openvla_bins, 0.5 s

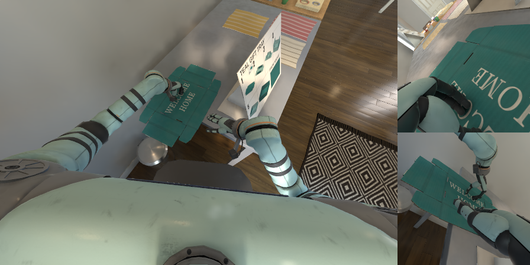R 92 2 526, 0 39 92, -58 -75 32, 35, tips 61 73 71, 22 118 84, 3 124 91. L -110 -199 719, 1 39 92, -54 78 -32, 31, tips 12 -17 105, 18 -61 105, 3 -61 105. Base. Head 6 63. Camera 1400, -1 -39 -92

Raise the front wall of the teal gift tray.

125 134 143 128 125 121 76 127 129 128 128 128 128 128 130 126 128 128 128 128 128 128 96 128 128 127 128 128 128 128 128 128 128 128 128 128 128
